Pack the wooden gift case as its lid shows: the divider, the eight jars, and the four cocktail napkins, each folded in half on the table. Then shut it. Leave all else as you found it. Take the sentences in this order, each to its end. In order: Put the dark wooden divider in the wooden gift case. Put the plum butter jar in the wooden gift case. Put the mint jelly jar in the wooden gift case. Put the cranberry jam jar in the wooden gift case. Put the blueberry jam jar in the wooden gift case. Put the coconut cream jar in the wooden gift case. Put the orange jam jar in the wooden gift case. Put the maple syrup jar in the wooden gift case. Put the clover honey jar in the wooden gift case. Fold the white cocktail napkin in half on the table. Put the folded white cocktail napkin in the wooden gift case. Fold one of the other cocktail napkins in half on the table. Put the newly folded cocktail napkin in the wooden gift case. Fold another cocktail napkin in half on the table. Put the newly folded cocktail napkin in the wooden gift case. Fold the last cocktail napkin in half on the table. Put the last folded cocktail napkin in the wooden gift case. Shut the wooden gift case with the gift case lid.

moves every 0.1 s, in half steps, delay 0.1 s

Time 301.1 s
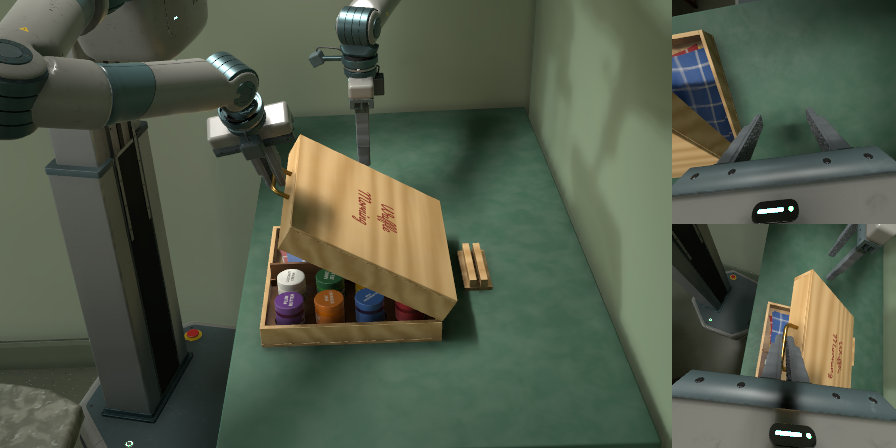C532 R465685584516587546598482500008e395600498 L504710657500600500501500600080e526629737

R461552501501502496500
R463552500501502498500
R465554501501502498500
R467556501501502498500
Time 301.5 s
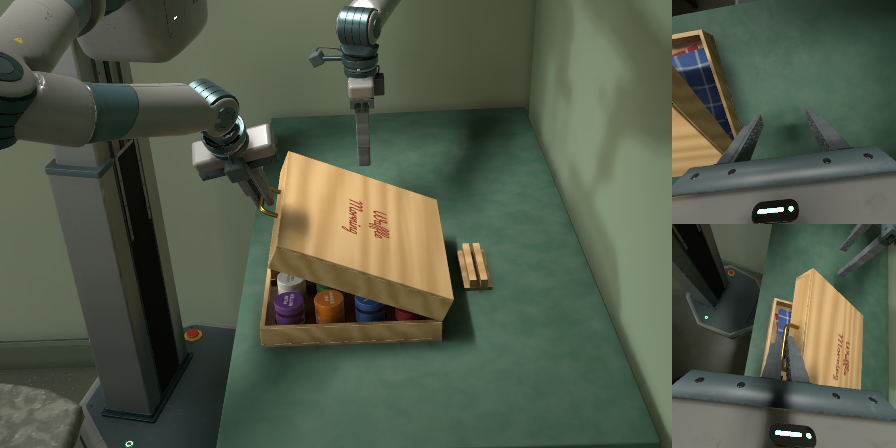C532 R460694584520587546597478500008e390603498 L504710657500600500501500600080e526629737

R469558500501502498500
R471556502501502498500
R475554501501502498500
R477550500501502498500
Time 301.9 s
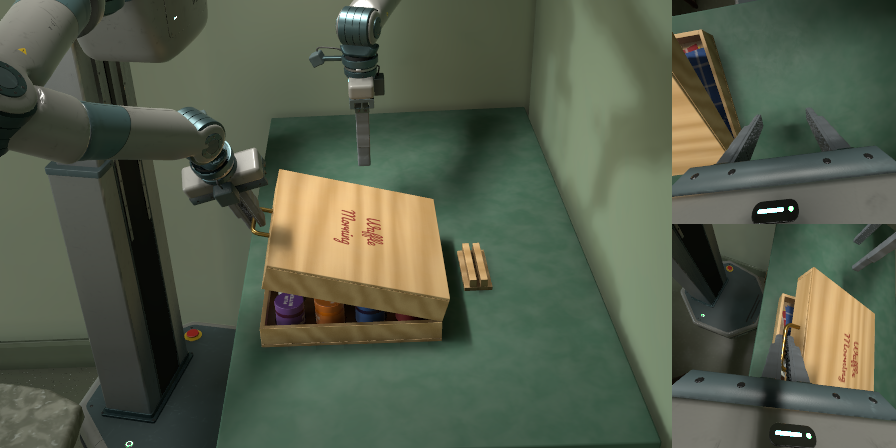C532 R455705584522586546597474500008e389606498 L504710657500600500501500600080e526629737

R480548502501502498500e505522503
R482544501
R484540500502502499500
R485536500502502499500
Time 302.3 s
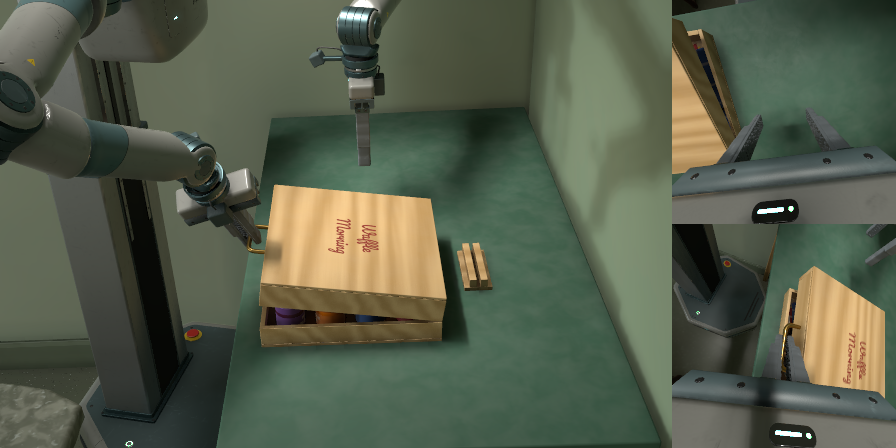C532 R453713584525585546596471500008e390609499 L504710657500600500501500600080e526629737

R487532499
R490526501
R488528501501502502500
R487532499
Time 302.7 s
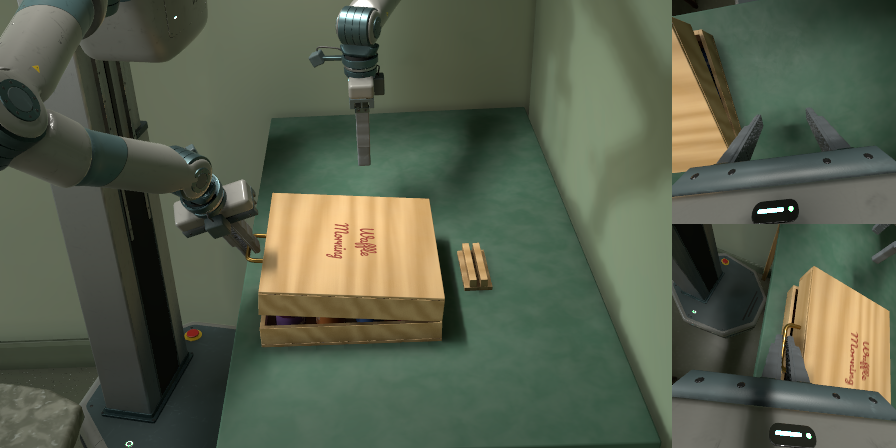C532 R452717584527584547595469500008e391611499 L504710657500600500501500600080e526629737

R487534499
hold
hold
hold
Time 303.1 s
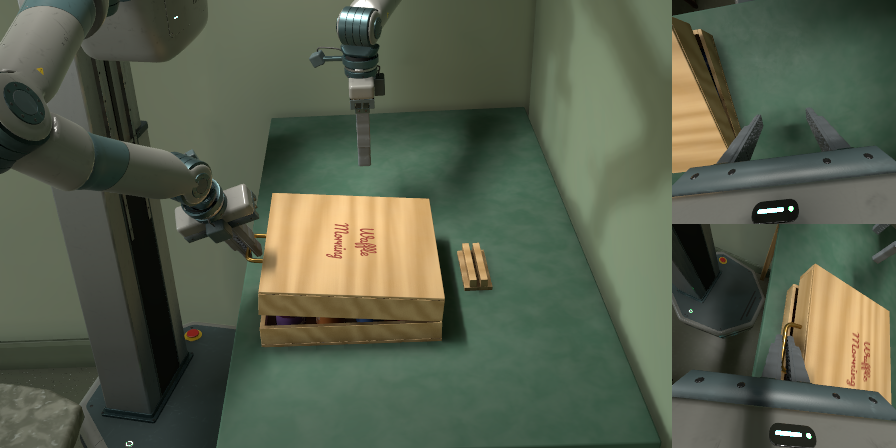C532 R453719584528583548595468501008e392612499 L504710657500600500501500600080e526629737

hold
R484510500 L485498498498508499492
R487502504 L472498495495516497485
R490490503498502509500 L460498492495524495500
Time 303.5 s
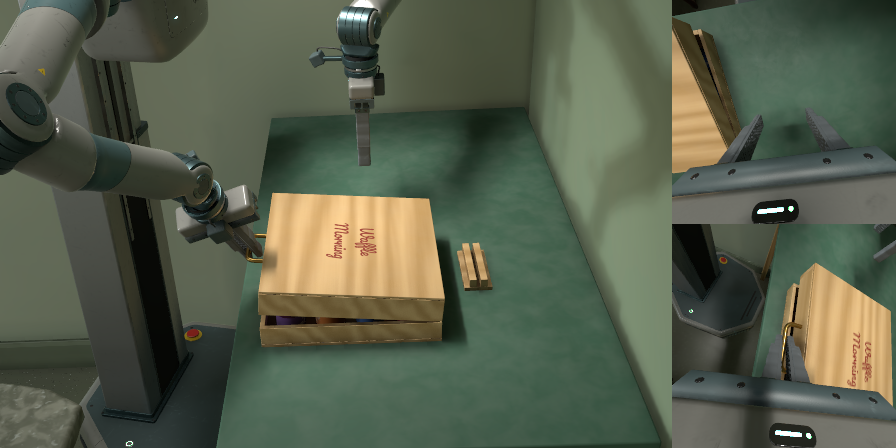C532 R453720584528584547595468501008e392612499 L504710657500600500502500600072e526629737

R493474504 L457496493495526495492
R497458503500502506500 L459496493495526495500
R501446504500502506500 L459498495495524495493
R505438503500502508500 L459498495493524496500
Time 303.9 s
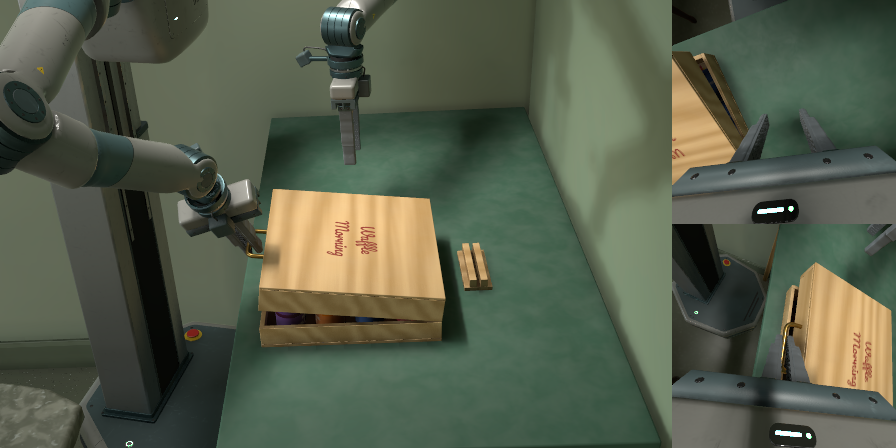C532 R453716584525585547596472501008e392611499 L497710655503600497517503599057e526630736

R509430504500502508500 L457500493493526496494
R513426503500502506500 L450500485493530496500e501504475
R519422503500502506500 L443502474493532496494
R523422502500502506500 L439502467492534494500
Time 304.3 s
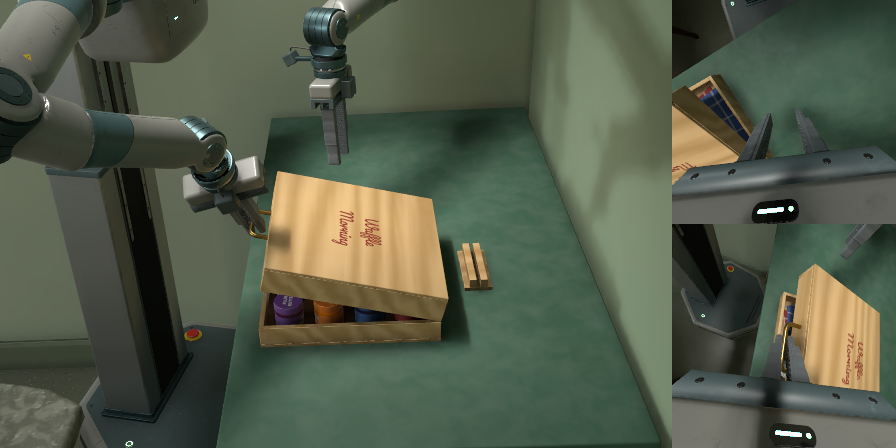C532 R456705584521586547597476501008e390607499 L490710653504600492532506594044e525631733

R527422501500502508500 L435504468492534494494
R532422502500502508500 L436504466492534494500
R536422502500502506500 L435504466492534494494
R538424502500502506500e537478498 L435504466492536494500
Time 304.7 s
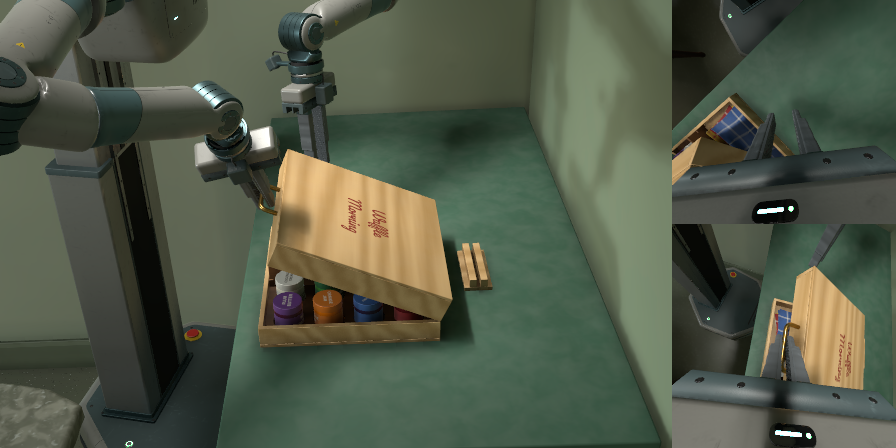C532 R461692584517587547598480501008e391604498 L479711647506599486551509585032e525634724

R542428501500502506500e541478499 L435504466492536494494
R544430502500502506500e549474499 L435502466492536494500
R548432501500502506500 L438502463492534494496
R552432500500502506500 L449506452492534494500e491504438
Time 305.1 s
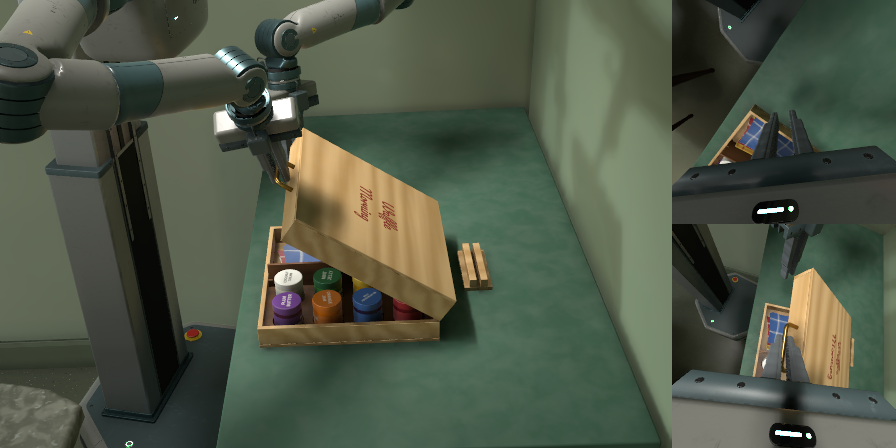C532 R469680584513587547599485501008e398601498 L468712641506598481569510572020e523638714

R554434501500502506500 L462508440493534496496e493494438
R558438500500502506500 L472508429492536494500
R560440500500504506500 L476508428492536494497
R558446500499504504500 L477508425490536494500
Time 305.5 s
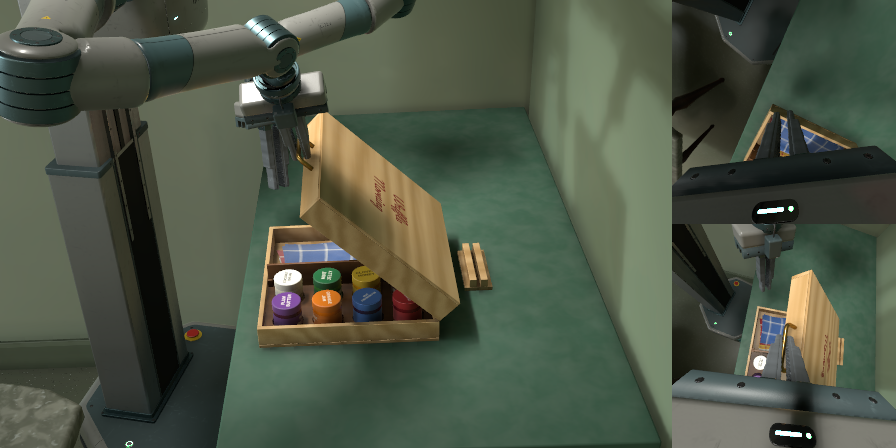C532 R479670584509588547599489501008e408596499 L461713630504597475583510555012e522638702

R556450499499502504500 L478508427490534494500
R549458499499502504500 L478508427490534494500e489486447
R546462500 L478508427492534494492
R537468500499504502500 L477508425492536494500
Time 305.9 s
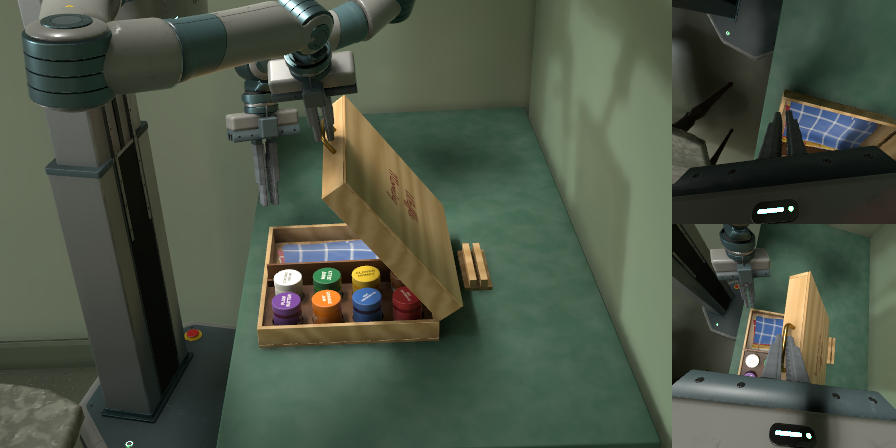C532 R489662584506588547600493501008e418593500 L457715617502595470593510536008e519637692

R531474500 L477508425492534494500
R525478499499502502500 L484510430493528496500
R518482499 L492510434495520497500
R510486499 L497512437495514497500e485492461
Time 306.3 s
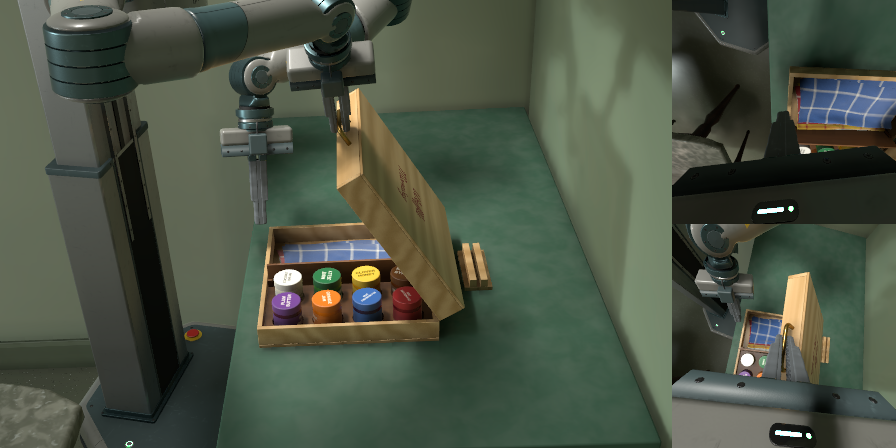C532 R495659584504588547600495500008e424592502 L454717604498594466598507516000e516635682

R506488498 L499512436495512497500e482492459
L497514437495512497500
L499514436496512499500
L499514436498512499500
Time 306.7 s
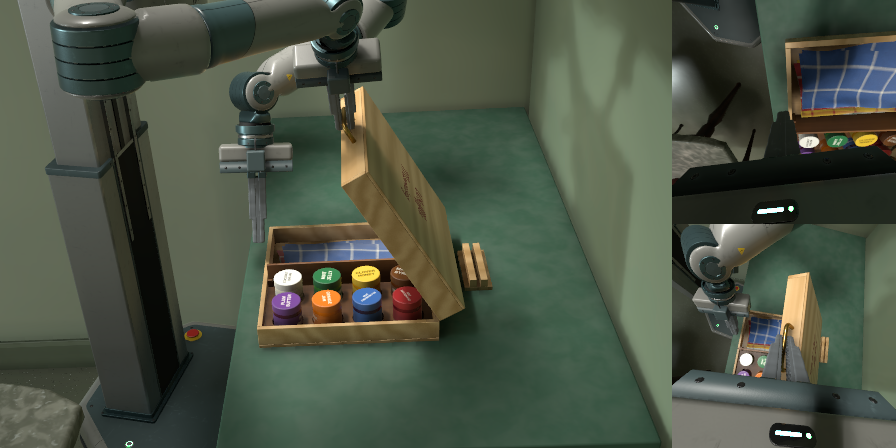C532 R496658584503588547600496501008e426591502 L454720592497593464600506507000e513633674

L497512438498512499500
L498506457497508497500
L498502480498504499500
hold
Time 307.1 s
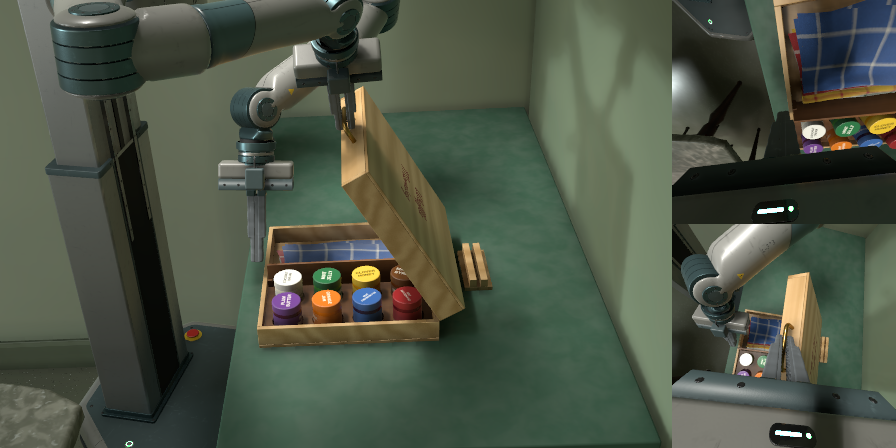C532 R496658584503588547600496501008e426591502 L454722581495593463600506500000e509633668

hold
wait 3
L497498503
L495498504
hold
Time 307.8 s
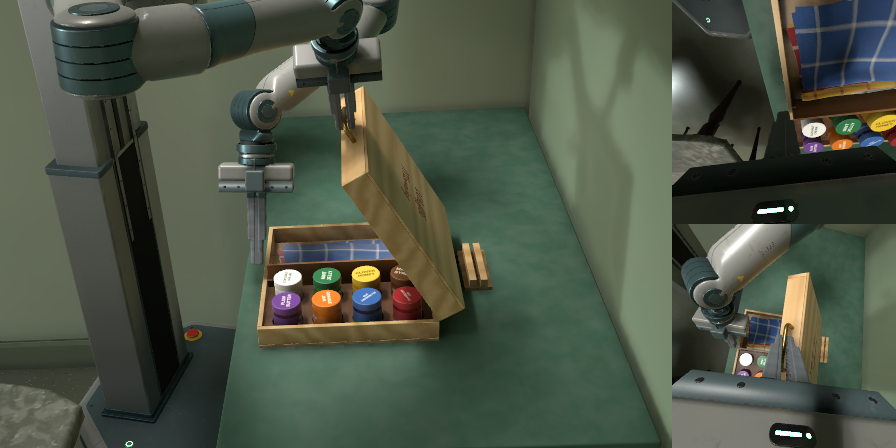C532 R496658584504588547600496501008e426591502 L454722580495593463600505499000e509634667

hold
hold
L499504496
L500512492
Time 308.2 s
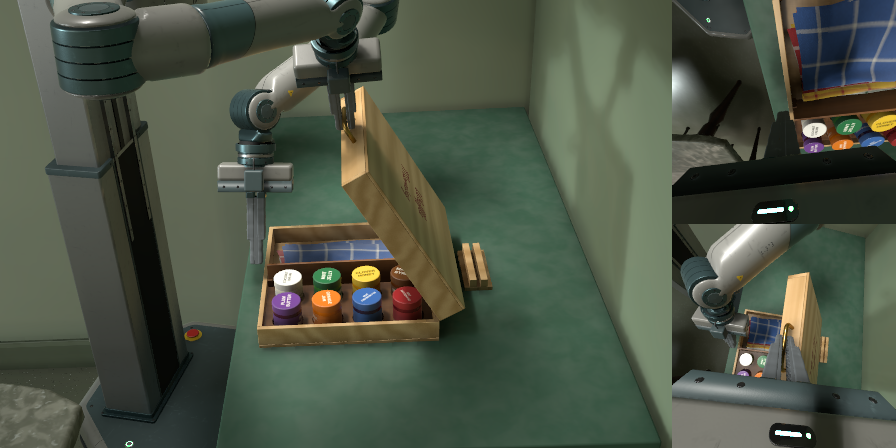C532 R496658584504588547600496501008e426591502 L454722581495593463600505499000e509634667

L501518489
L503518489e490524501
L504512493e491528507
L503506497e495528512
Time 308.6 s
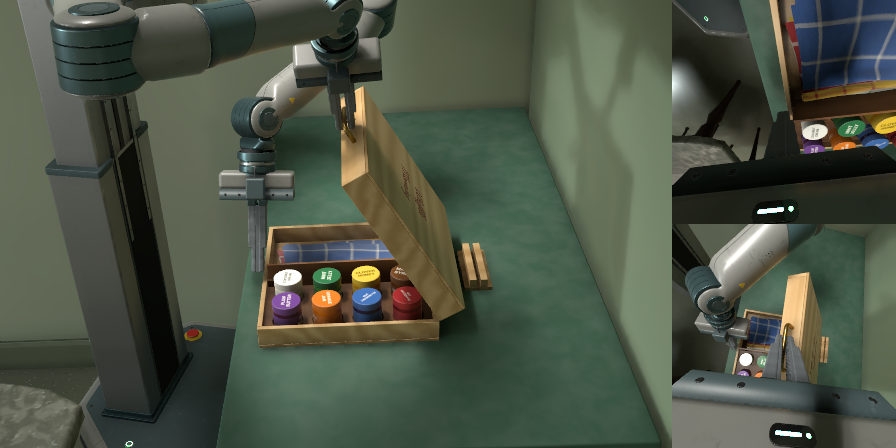C532 R496658584504588547600496501008e426591502 L454725578495593463600506499000e508636667

L504502501e499518511
hold
L502498501
L503498503
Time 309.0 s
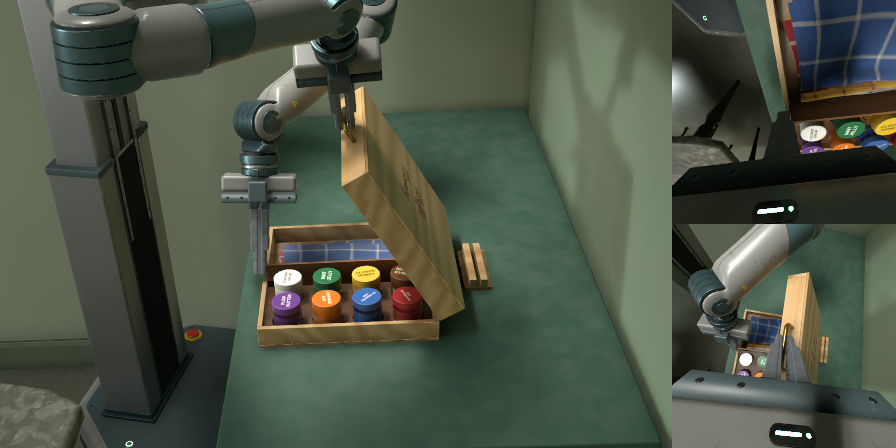C532 R496658584504588547600496501008e426591502 L455726578495593463600506499000e507640668

L505498503
hold
L502498501
L502498501
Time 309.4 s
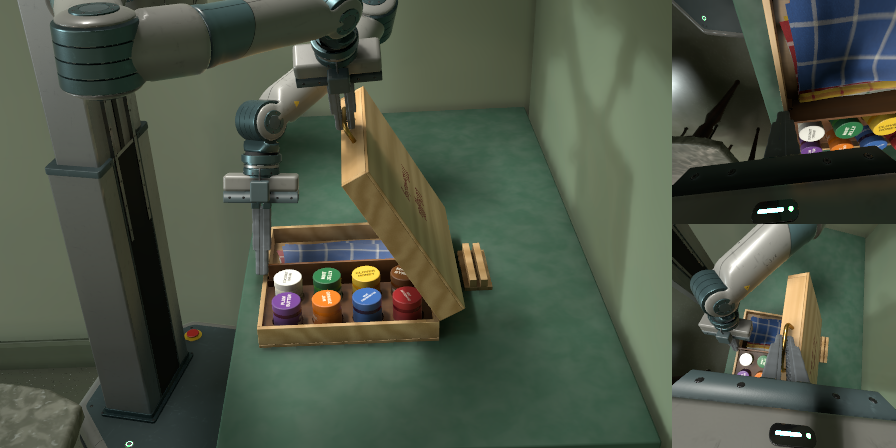C532 R496658584504588547600496501008e426591502 L456726578495593463600506499000e508639669

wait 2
R496494501 L495494504
R494496502 L486490508
L480478526
L480466547500500500510
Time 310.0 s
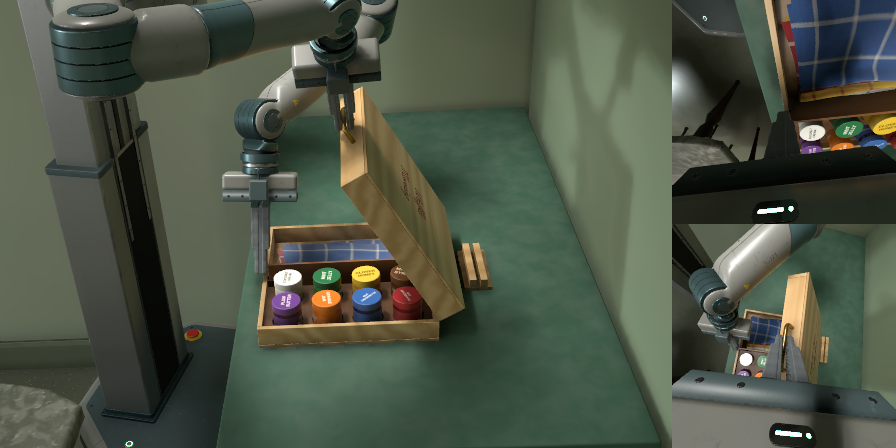C532 R496658584504588547600495501008e425591502 L455725578495593463600506499000e508639669

L488464568500500500508
L495468578500500500510e534482547
L499474585
L501474587500500500509
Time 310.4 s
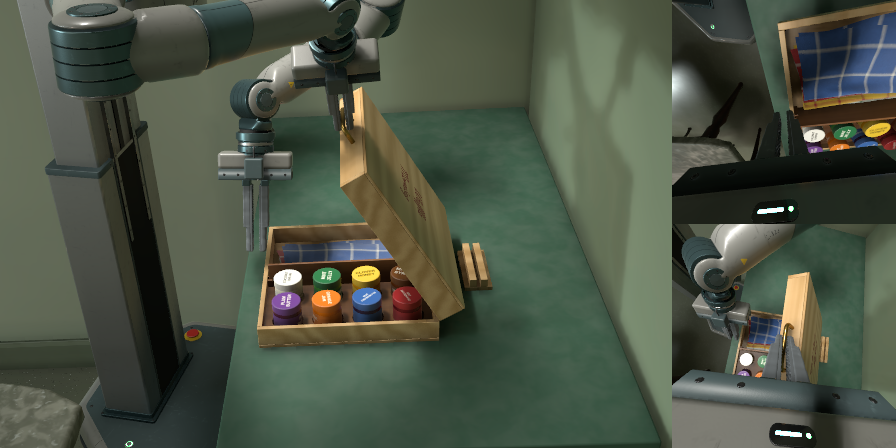C532 R496659584504588547600495501008e425591502 L453720590495593462600505500013e512638675

R496496501 L499476587
R492498502 L502476589500498500510
R486502502499502498500 L507480592502488501500
R478504502 L516484593507476504510e523500566
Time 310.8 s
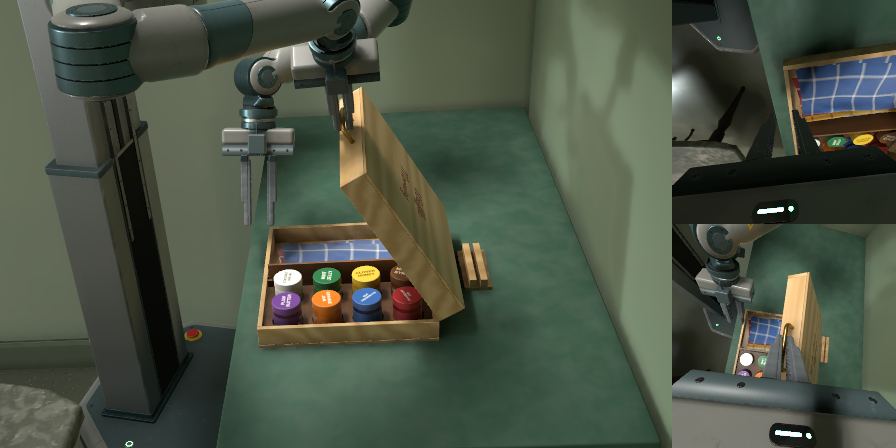C532 R496659584504588547600495501008e425591502 L454716605495592462600505500030e517636685

R469510502499502498500 L520488594510466506500e519506567
R461516503501502498500 L522490594510464506510e516510572
R453522503501502496500 L521490596508462506500e513510577
R447528502501502496500 L521490596508462506510
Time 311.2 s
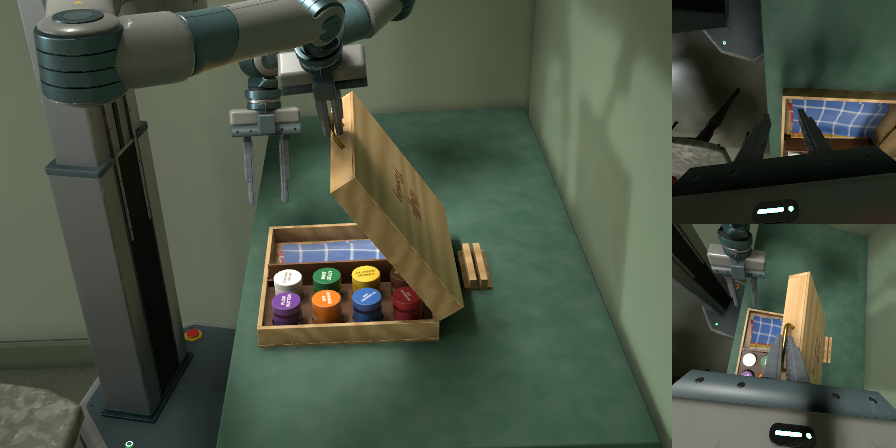C532 R490661584506588547600493501008e421593501 L458714621499594466598508520050e521638698

R445532503501502496500 L523490597510462506500
R445534503501502496500 L522490595510462506506
R447536502501502496500 L529490588510464506500
R449536504501502496500 L532490578508466506507e507494577
